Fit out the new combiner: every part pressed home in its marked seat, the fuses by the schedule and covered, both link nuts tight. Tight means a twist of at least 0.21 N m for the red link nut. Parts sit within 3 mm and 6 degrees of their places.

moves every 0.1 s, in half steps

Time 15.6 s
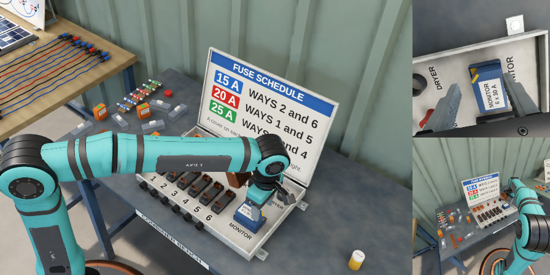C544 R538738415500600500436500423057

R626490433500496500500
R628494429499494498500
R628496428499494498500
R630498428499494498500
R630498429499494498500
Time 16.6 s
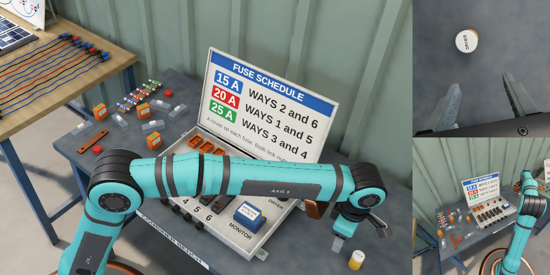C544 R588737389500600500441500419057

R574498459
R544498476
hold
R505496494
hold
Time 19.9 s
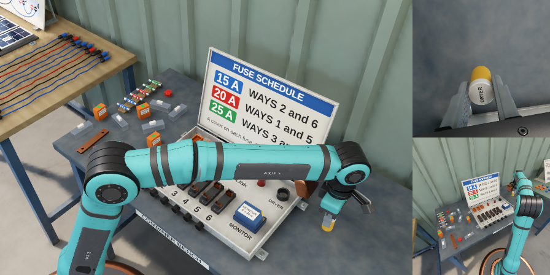C544 R580737410500600499439500421029

R407496625501508502500
R408498626501508502500
R410498624
R410500621502504499500
R421506605
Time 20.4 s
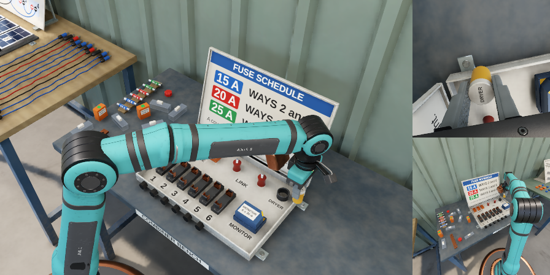C544 R563738433500600499435500424029

R438512581
R459512553501502502500
R477510528
hold
hold
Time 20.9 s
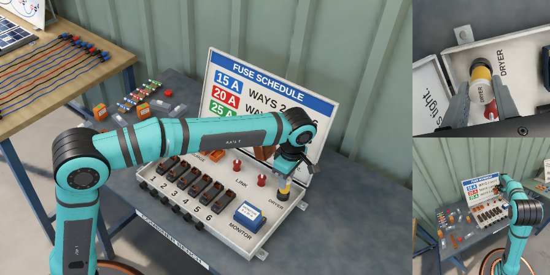C544 R557740442500600500435500424029

hold
R497496500
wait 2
R499508498
R499520498
R499528498
R499532498
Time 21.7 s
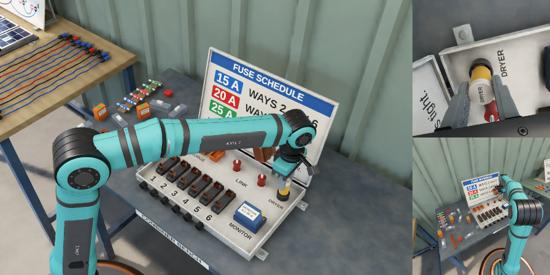C544 R557743443500600500435499424029

R499530498
R499528498
R499526498
R499522498
R497516500
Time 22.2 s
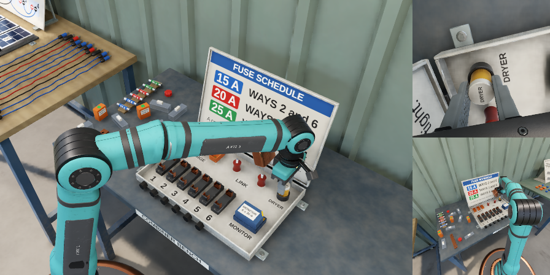C544 R557747442500600500435500424029

hold
hold
hold
R499502498500500500521
R499500498
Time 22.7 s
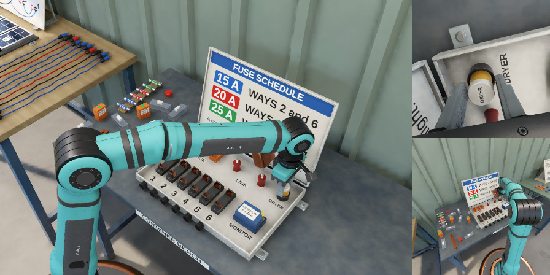C544 R557748443500600500435500424048

R499498498
R496488498
R496472498
R494454500
R484444506
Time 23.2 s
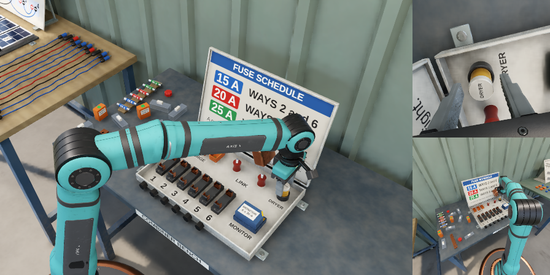C544 R557745442500600500435500424050

R468446515
R438458532
R410470549
R386484561
R372490569
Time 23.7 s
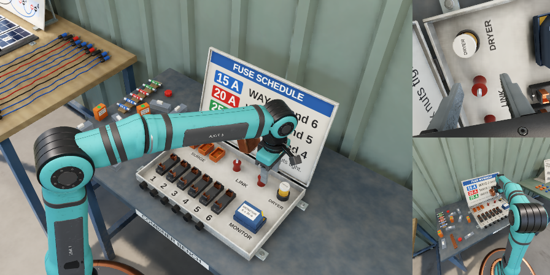C544 R543738450500600499435500424050

R367494570
R366496571
R366498571
R364498572
R364498572
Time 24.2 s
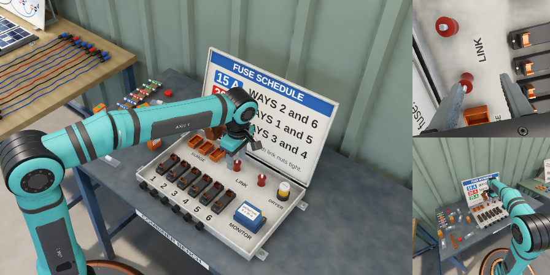C544 R518738464500600499435500424050

R366496574
R367498573
R367498573501502502500
R366498571
R364498573
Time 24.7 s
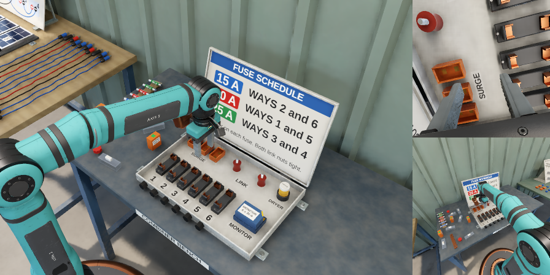C544 R493738478500600499434499425050

R365496573
R365498574
R367498572
R367498572
R370498570
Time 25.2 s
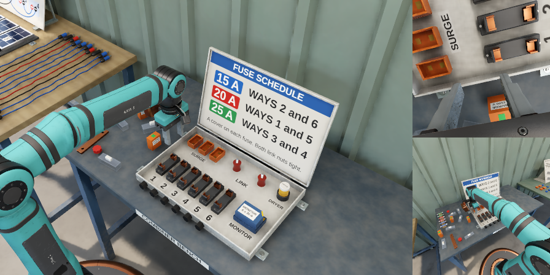C544 R467738492500600499434500425050

R377498566
R397496556
R422496542
R453496525
hold
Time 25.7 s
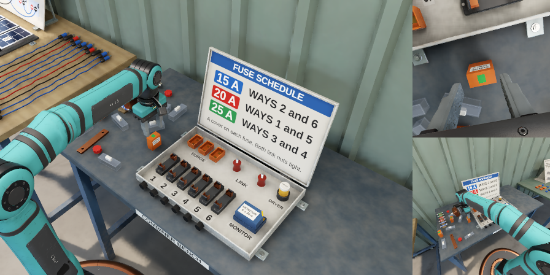C544 R451738501500600499434500425050

R490498504
hold
hold
hold
R500516500501500499506
R500534500
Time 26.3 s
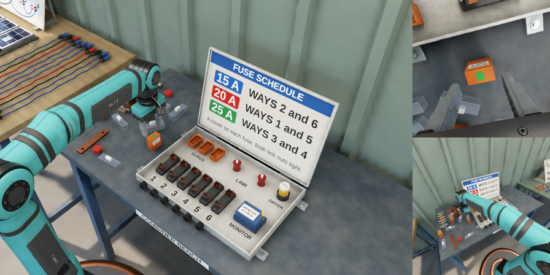C544 R450739502500600500434500425056

R500552500
R500560500
R499556499
R499544499
R499528499
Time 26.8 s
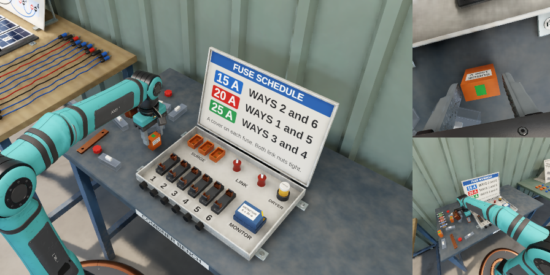C544 R450750502500600500434500425056

hold
hold
hold
R500498497
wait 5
R501498499
hold
hold
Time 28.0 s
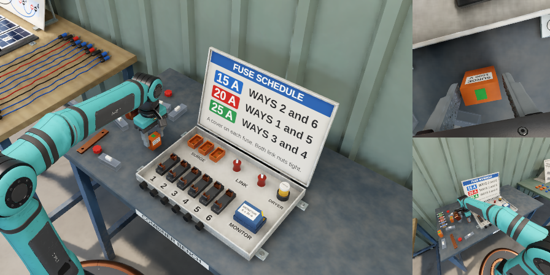C544 R451751502500600500434500425056

R499498499500502500460
R499498499500502500460
R499498499500500500460
R499498499500500500490
R499488499500500500490
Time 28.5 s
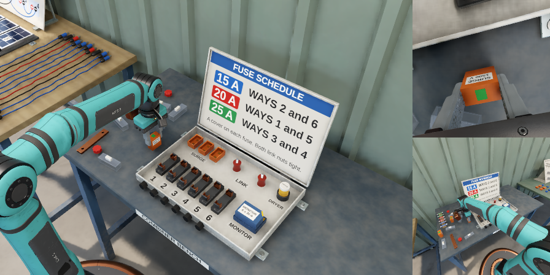C544 R451751502500600500434500425043

R500472497500500500490
R511450498
R530432497
R558430499
R588444499
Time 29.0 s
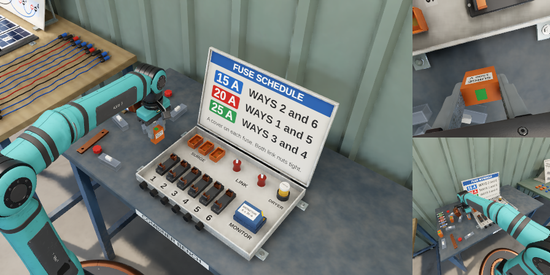C544 R456741502500600500434500425043

R610464501500498500500
R626480500
R628492499
R622500499499498498500
R603506500
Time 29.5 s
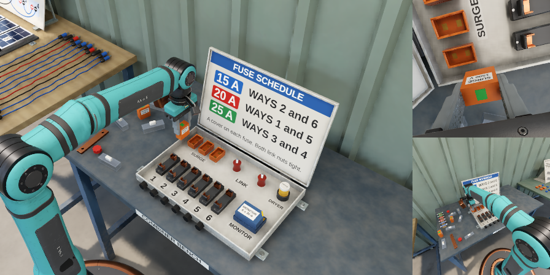C544 R479738502499600500434500425043

R579512500
R551512498
R527508498
hold
R502500499
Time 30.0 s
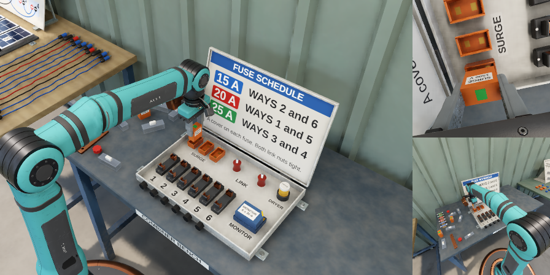C544 R488740502500600500435500424043

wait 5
R496496498
hold
hold
R497510500
R497522500
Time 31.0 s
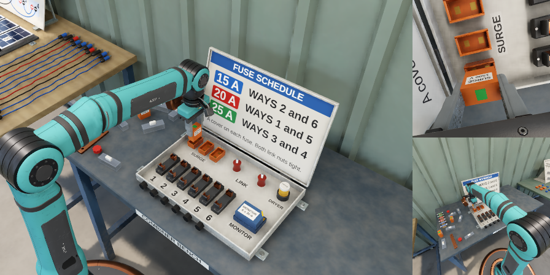C544 R487741502500600500435500424043

R497530500
R497532500
R499532498
R497532500
R497532500
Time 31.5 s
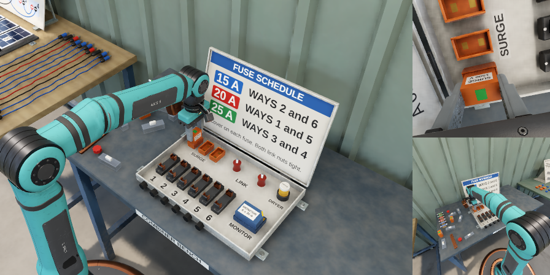C544 R487747502500600500435500424043

R496532498
R497534500
R497532500
R497518500
R497502500
R496500498
R496498498
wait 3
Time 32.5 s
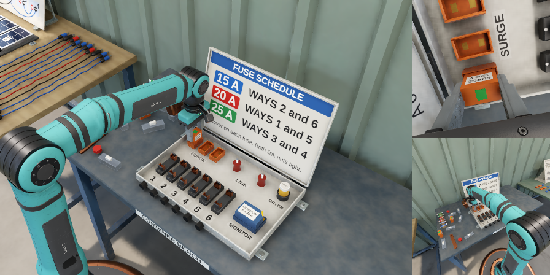C544 R487747502500600500435500424043

R496498498500500500513
R496496498
R497494500
R499490498
R499474498
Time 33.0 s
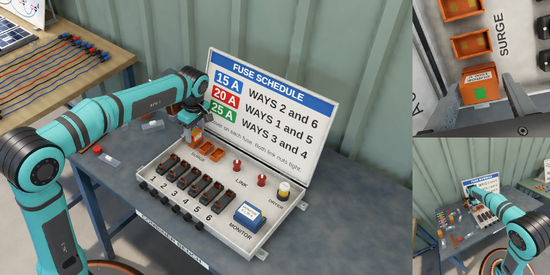C544 R487746502500600500435500424056

R496458501
R485452510
R469456522500502500500
R443470544500504500500
R417480564500508500500
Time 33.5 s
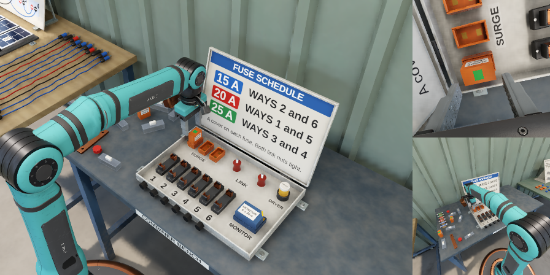C544 R484739505500600500434500425056

R397488580500512500500
R386494589500516500500
R382496593501520501500
R381498593501524501500
R381498593501524501500
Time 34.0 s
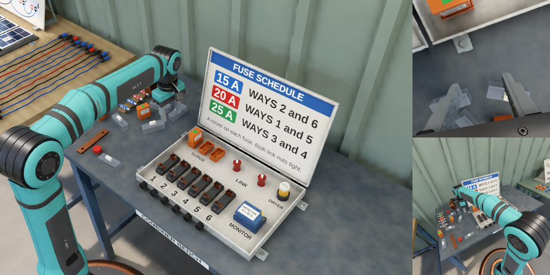C544 R463738522500600499427500432056

R379498593501522501500
R383498590502518501500
R389498585502514501500
R408498570502510501500
R429496552
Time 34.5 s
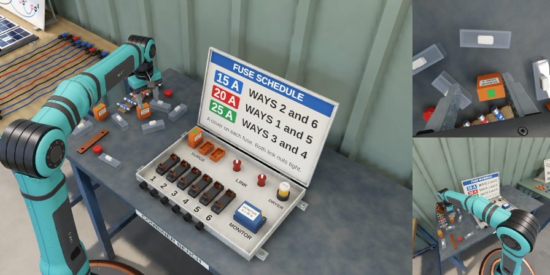C544 R442738539500600500419500441056

R457498533500504500500
hold
hold
hold
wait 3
R501498496
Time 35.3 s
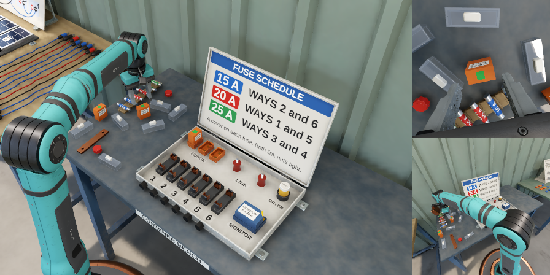C544 R437738543500600500418500443056

R502498497
hold
hold
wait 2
R500514497
R500532497
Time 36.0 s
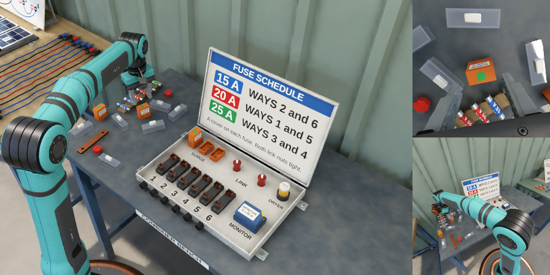C544 R437739543500600500418500443056

R500552497
R500560500
R501554498
R501544498
R500526497
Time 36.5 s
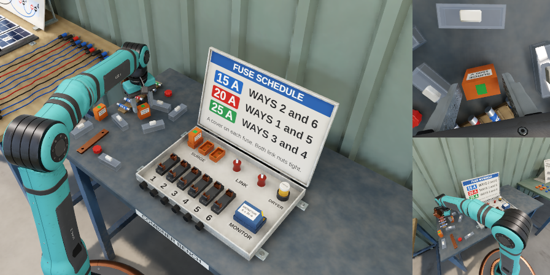C544 R437749543500600499418500443056

hold
hold
hold
hold
R501498498500500500460
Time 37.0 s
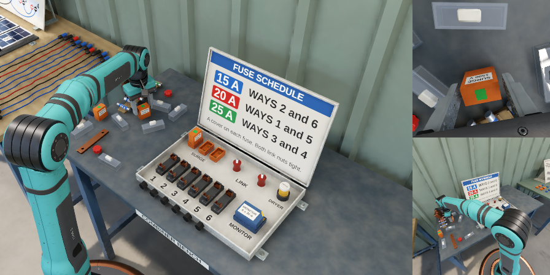C544 R437751543500600500418500443054

R501498498500500500460
R500498497502500501460
R498498499502500501490
R498486499500500500490
R500464497500500500490
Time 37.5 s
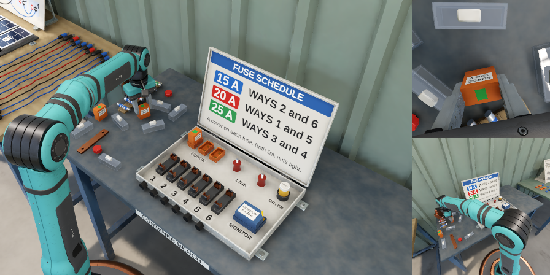C544 R437750543500600500418500443043

R505430493
R514396488500498500500
R530380475500496500500
R550380460500494500500
R573404439500492500500
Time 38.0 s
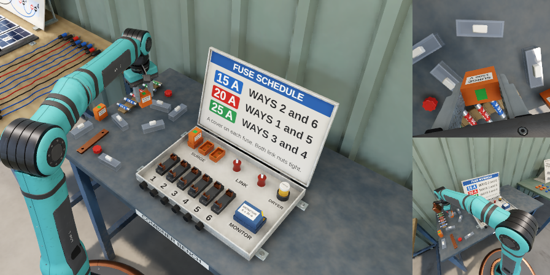C544 R442731539500600500419500441043

R593436422500490500500
R608464408500488500500
R617482403498486499500
R619492400498484499500
R620496400498482499500
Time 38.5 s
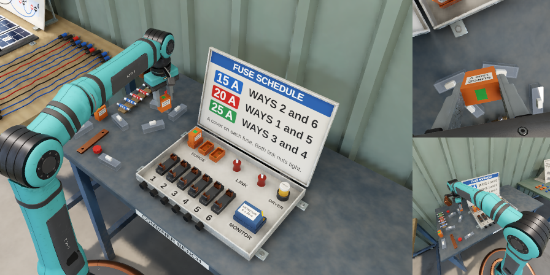C544 R462725522499600500425499434043

R621498398500482497500
R622498397500484497500
R621504397500486497500
R621512400499486499500
R611532408
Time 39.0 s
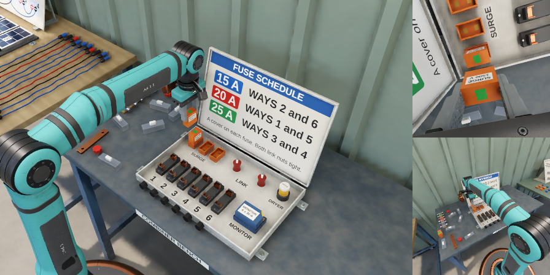C544 R486726503500600500432500427043

R594558422499490499500
R569576442
R540578464
R520562480
R506536492
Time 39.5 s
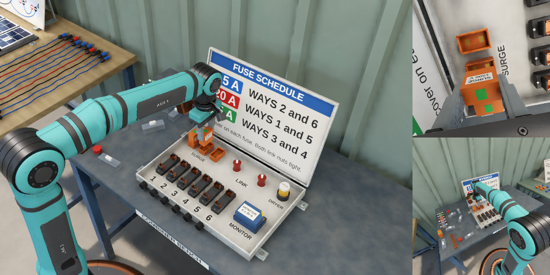C544 R497739494500600500435500424043

hold
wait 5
R497498500
hold
hold
R494508500
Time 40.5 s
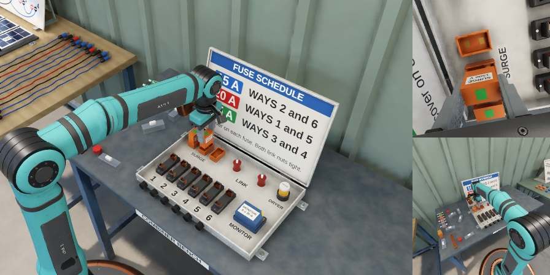C544 R497741494500600500434500424043

R494520500500498500500
R494530500
R497532500
R497532500
R497532500
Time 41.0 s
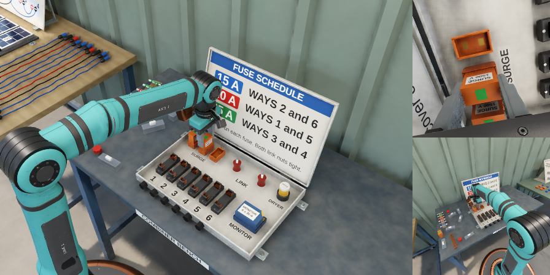C544 R497746494500600499435500424043

R497532500
R497534500
R496534498
R496532498
R496516498
R496502498
R496498498
hold
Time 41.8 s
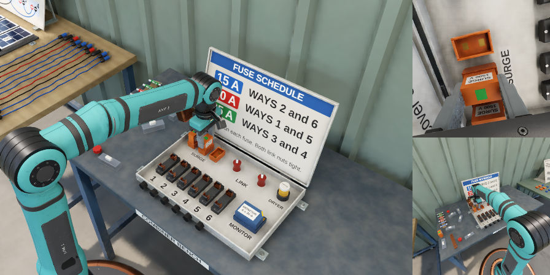C544 R497747494501600500435500424043

hold
hold
R496498498501500502513
R496496498
R497494500
R497488500500500500500
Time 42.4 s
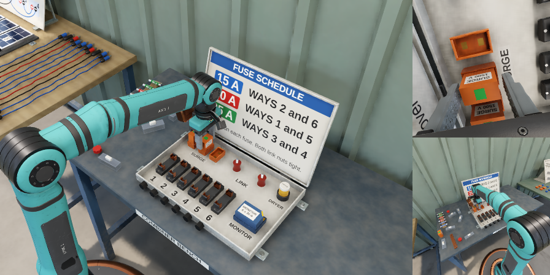C544 R496747494500600500435500424056

R497472500
R496454501
R480442507
R457444518
R425454532
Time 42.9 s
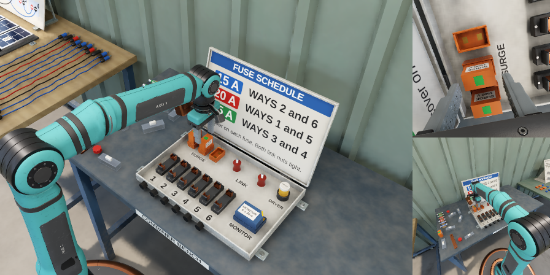C544 R494739495500600500435500424056

R396468547
R375482557500498500500
R365490561
R362496563500496500500
R361498562
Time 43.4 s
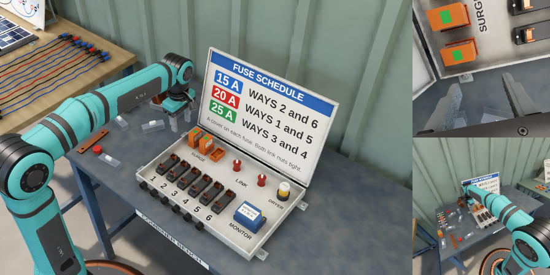C544 R473736506501600500436500423056

R360498563501496502500
R361498564501496502500
R360498563501494502500
R361498564
R361498563501494502500
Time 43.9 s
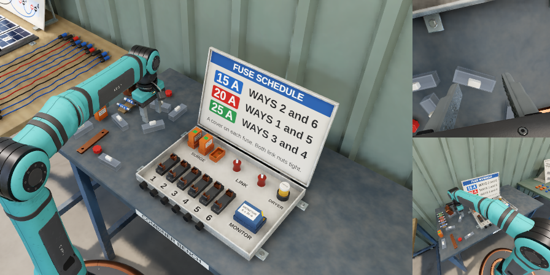C544 R447736518501600500438500421056

R362498564
R361500563501496502500
R361500562501496502500
R360500564
R361498562
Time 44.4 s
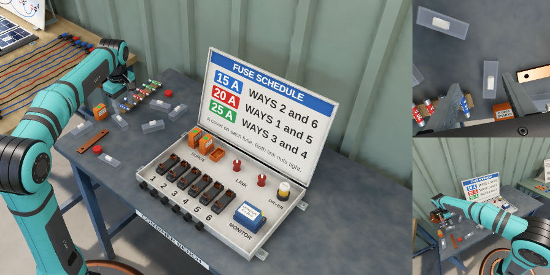C544 R420736530501600500440501420056

R365500563500498503500
R374504559
R397510546
R423516534
R454512519
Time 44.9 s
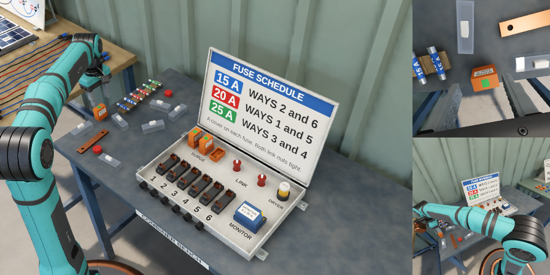C544 R398737541500600499441500419056

hold
hold
hold
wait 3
R503498498
hold
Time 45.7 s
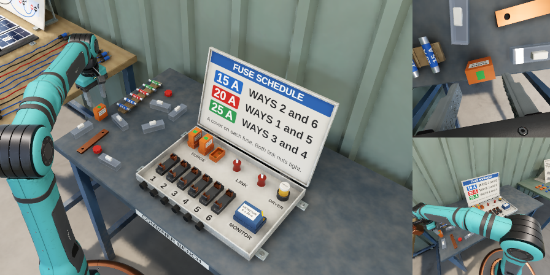C544 R395738542500600500441500419056

hold
R502516496
R502534496
R502554496
R503562498
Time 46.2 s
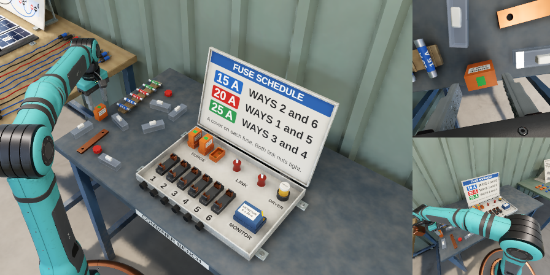C544 R396744542500600500441499419056

R502556499
R500544497
R500526497
hold
hold
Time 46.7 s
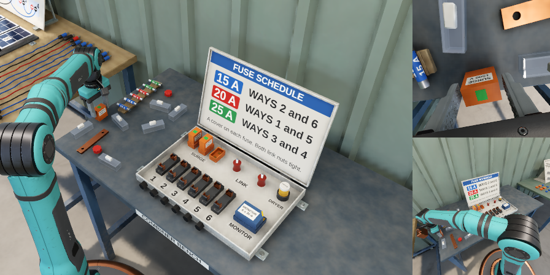C544 R396751542500600500441500419056

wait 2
R500496497500498500460
R500496497500498500460
R500496497500500500460
R502498499502500499490
R502494499502500499490
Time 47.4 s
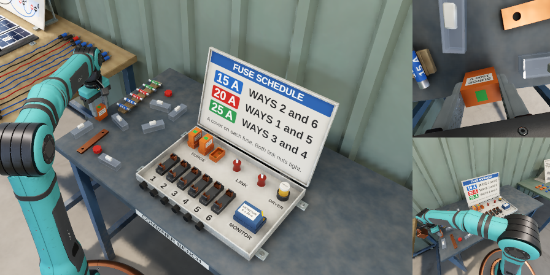C544 R396751542500600500441500419043

R502476499500500500490
R502448496500500500500
R510414493
R522386486
R546380474
